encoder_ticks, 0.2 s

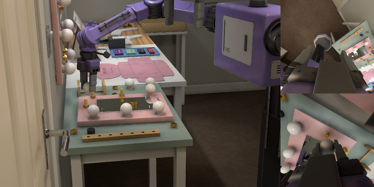R joints 107 54 53 76 -50 -79 13, 585 -399 111, 6 3 -100, 42 -91 0, 46. L joints 154 40 59 99 94 123 -146, 420 180 453, 0 0 -100, 46 -89 0, 94. Torso joints 765. Base. Camera 968 1364 662, -31 -90 -31, -94 33 -2
3271,2658,2650,2908,1476,1145,2200,46,3800,2503,2715,3169,3121,3445,385,94,765,0,0,2048

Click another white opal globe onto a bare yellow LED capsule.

3237,2619,2655,2858,1482,1173,2174,36,3801,2502,2716,3170,3121,3446,386,94,765,0,0,2048
